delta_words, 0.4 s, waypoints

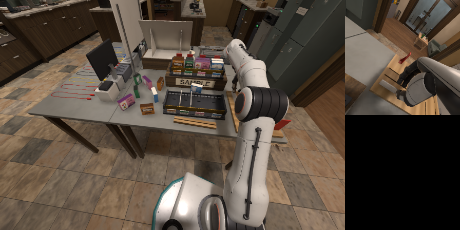R 449 508 630, -1 100 -1, 99 1 -14, 16, tips 21 48 176, 34 85 178, 9 85 178, -14 57 94, -30 56 85. Base. Camera 582, 0 77 63, 100 0 0

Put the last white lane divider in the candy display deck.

R left 1 down 35 away 2 tipaway 1 close 1t500500501i500500501m500500500r500500500l500500499 B500500500
